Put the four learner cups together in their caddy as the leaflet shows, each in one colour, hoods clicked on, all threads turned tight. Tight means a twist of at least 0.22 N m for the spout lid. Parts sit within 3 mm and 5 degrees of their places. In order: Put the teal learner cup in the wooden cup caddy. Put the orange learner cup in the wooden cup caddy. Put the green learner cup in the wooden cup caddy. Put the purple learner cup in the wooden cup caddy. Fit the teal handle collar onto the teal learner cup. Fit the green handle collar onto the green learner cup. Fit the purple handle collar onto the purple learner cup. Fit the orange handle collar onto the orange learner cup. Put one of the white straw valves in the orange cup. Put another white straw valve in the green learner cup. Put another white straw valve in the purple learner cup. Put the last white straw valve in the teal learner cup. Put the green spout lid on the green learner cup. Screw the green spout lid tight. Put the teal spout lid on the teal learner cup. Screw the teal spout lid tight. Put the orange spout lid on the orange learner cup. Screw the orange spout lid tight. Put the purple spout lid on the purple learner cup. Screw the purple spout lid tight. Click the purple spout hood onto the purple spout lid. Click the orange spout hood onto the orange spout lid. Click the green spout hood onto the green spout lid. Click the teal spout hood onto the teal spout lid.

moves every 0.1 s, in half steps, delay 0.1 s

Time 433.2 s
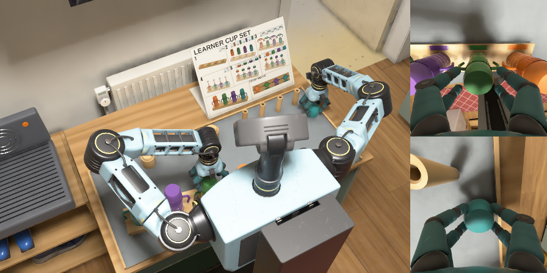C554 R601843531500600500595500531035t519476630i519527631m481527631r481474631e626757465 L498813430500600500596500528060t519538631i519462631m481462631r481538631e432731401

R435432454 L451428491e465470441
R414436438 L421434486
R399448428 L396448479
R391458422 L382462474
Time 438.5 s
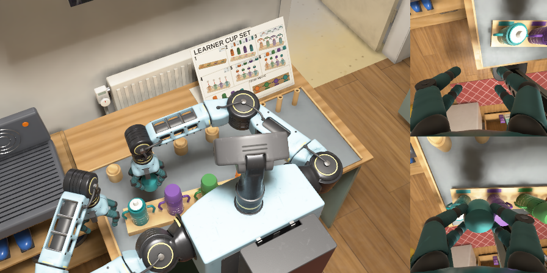C554 R448802421500600500596500529035t519476630i519527631m481527631r481474631e522743443 L417795382500600500596500529060t519538631i519462631m481461631r481538631e408759309

Ri502457476m502457476r502541478 B491526500
Ri502457476m502457476r502541478 B496512500
Ri502457476m502457476r502541478
Ri502457476m502457476r502541477
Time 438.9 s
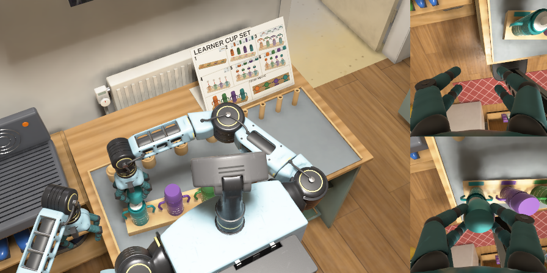C554 R439803412500600501596500529035t519476630i519527631m481527631r481474631e514743435 L408795373500600500596500529060t519538631i519462631m481461631r481538631e399759301

Ri502457476m502457476r502541477
Ri502457476m502457476r502541478
Ri502457476m502457476r502541478
Ri502457476m502457476r502541478
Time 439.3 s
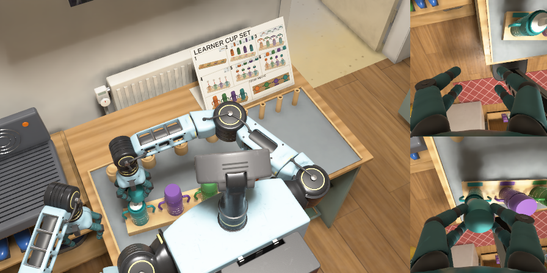C554 R440802413500600500596500528035t519476630i519527631m481527631r481474631e513743434 L409794373500600500596500529060t519538631i519462631m481461631r481538631e399759300

Ri502457476m502457476r502541478
Ri502457476m502457476r502541478
Ri502457476m502457476r502541478
Ri502457476m502457476r502541478
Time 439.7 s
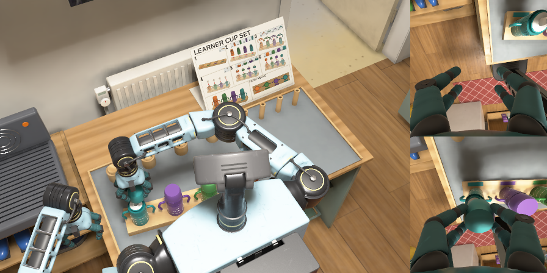C554 R440802413500600500596500528035t519476630i519527631m481527631r481474631e514743434 L409794374500600500596500529060t519538631i519462631m481461631r481538631e399759301

Ri502457476m502457476r502541478
Ri502457476m502457476r502541478
R501506498i502457476m502457476r502541478
R496520492i502457476m502457475r502541477
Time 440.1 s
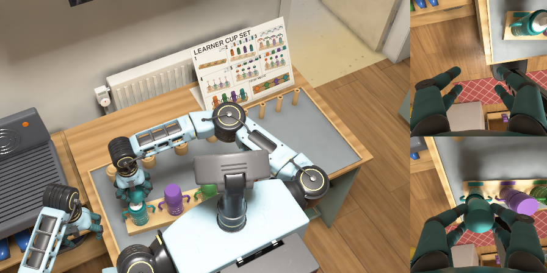C554 R440803413500600500596500528035t519476630i519527631m481527631r481474631e513743434 L409794374500600500596500529060t519538631i519462631m481461631r481538631e399759301

R491538489i502457476m502457475r502541477
R489550488i502457476m502457476r502541478
R493550493i502457476m502457476r502541477
R498542496i502457476m502457476r502541477
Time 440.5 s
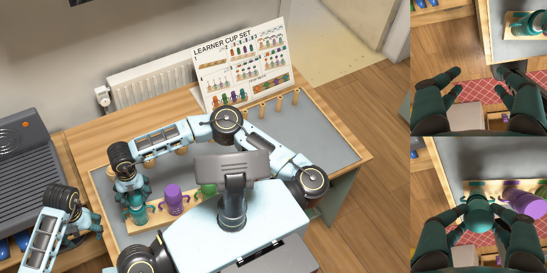C554 R438808411500600500596500528035t519476630i519527631m481527631r481474631e512746433 L409794374500600500596500529060t519538631i519462631m481461631r481538631e399759301

R501534498i502457476m502457476r502541477
R504530498i502457476m502457476r502541477
R503528499i502457476m502457476r502541477
R503526499i502457476m502457476r502541477
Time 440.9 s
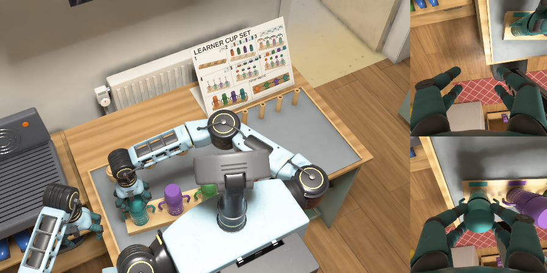C554 R438815411500600500596500528035t519476630i519527631m481527631r481474631e511749432 L409794374500600500596500529060t519538631i519462631m481461631r481538631e399759301

R503524499i502457476m502457476r502541477
R503524499t500528488i500457477m500458478r500541478
R501518498
R501508498
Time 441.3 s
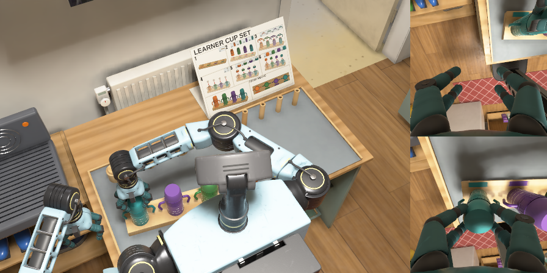C554 R438816411500600501596500528035t519475630i519526631m481526631r481474630e511750432 L409794373500600500596500529060t519538631i519462631m481461631r481538631e399759301

R501496498
R501486498
R501480498
hold
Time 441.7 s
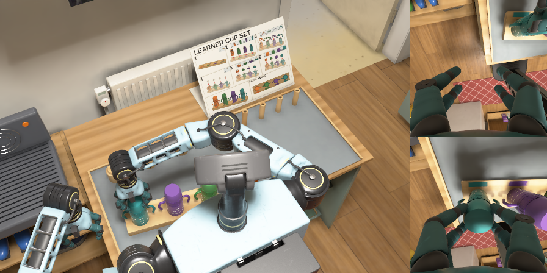C554 R438815411501600500596499529035t519476630i519526631m481526631r481474630e511749432 L408795374500600500596500529060t519538631i519462631m481461631r481538631e399759301

hold
hold
hold
hold
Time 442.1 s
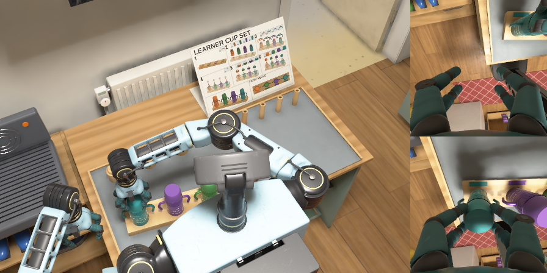C554 R438814411500600500596500528035t519476630i519526631m481526631r481474630e511749432 L409794374500600500596500529060t519538631i519462631m481461631r481538631e399759301

R503504499499496502500t499525490i500460480m500461481r500539481
R503510499499492502500t499521492i500466485m500467486r500533486
R503514499t499518494i500471488m500472489r500528489
R503514499t500516495i500474491m500475491r500525491
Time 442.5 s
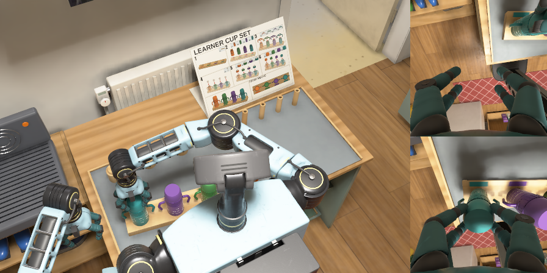C554 R438815411500600500595500531036t519475630i519527631m481527631r481474631e511749432 L409794374500600500596500529060t519538631i519462631m481461631r481538631e399759301

Rt500514496i500476492m500477493r500523493
Rt500513496i500478493m500479493r500521493
Rt499512497i500479494m500480494r500520494
Ri500480494m500481494r500519494
Rt499511498i500481495m500482495r500518495
Ri500482495m500483495
R503504499t500506499i500491498m500491498r500509498
Rt500501500i500500499m500499500r500501500
Rt500498500i500502500m500502500r500498500
Rt500496500i500504500m500504500r500496500
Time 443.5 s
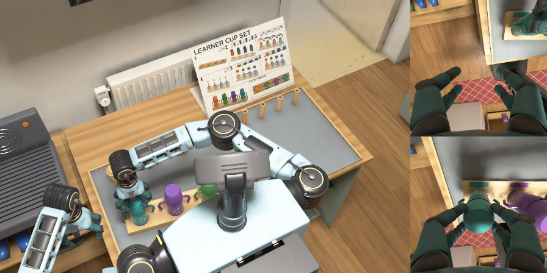C554 R438816411500600500595500532039t519473631i519528631m481528631r481472631e511750432 L409794373500600500596500529060t519538631i519462631m481461631r481538631e399759301

Rt500489500i500510500m500510500r500490500
Rt500488500i500511500m500511500r500489500
Rt500492500i500507500m500507500r500493500
R504498498t500498500
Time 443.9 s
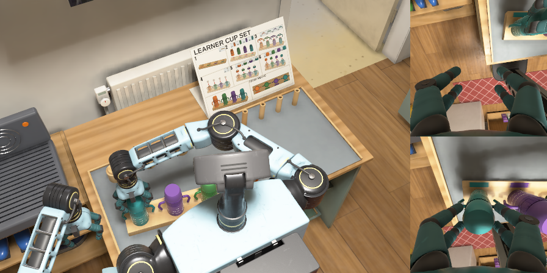C554 R438817411500600500595500532059t519462631i519537631m481537631r481463631e511750432 L409794374500600500596500529060t519538631i519462631m481461631r481538631e399759301

R504488498
R503472499
R512452503
R527434511
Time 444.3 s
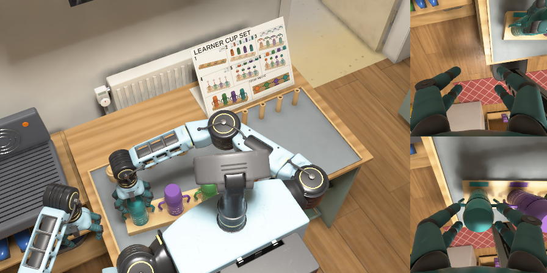C554 R438814411500600500595500532061t519462631i519538631m481538631r481462631e511748433 L409794374500600500596500529060t519538631i519462631m481461631r481538631e399759301

R550428522
R579434536
R603450547
R618466554
